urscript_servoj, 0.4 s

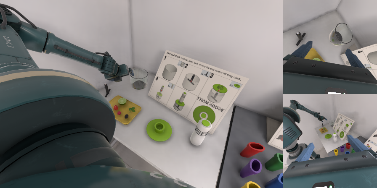R joints 55 100 -47 111 -13 69 -80, 357 -289 429, 18 94 -30, 98 -16 6, 110. L joints 10 106 -44 113 34 -37 -65, 407 575 166, 56 40 -73, 75 -60 25, 110. Torso joints 498. Base. Head 48 43. Camera 85 61 582, 49 54 -68, 74 -67 0
servoj([0.9586, 1.7439, -0.8161, 1.9412, -0.2197, 1.1983, -1.3949]) # right
rq_move(0) # right
servoj([0.1699, 1.8516, -0.7709, 1.9666, 0.5915, -0.6490, -1.1350]) # left
rq_move(0) # left
set_torso([0.498])
set_base([0.000, 0.000, 0.0000])
set_head([0.8330, 0.7447])

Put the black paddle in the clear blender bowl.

servoj([0.9579, 1.7436, -0.8183, 1.9414, -0.2199, 1.1972, -1.3975]) # right
servoj([0.1335, 1.9291, -0.8369, 1.9712, 0.7542, -0.8195, -1.2041]) # left
set_base([0.000, 0.000, 0.0003])
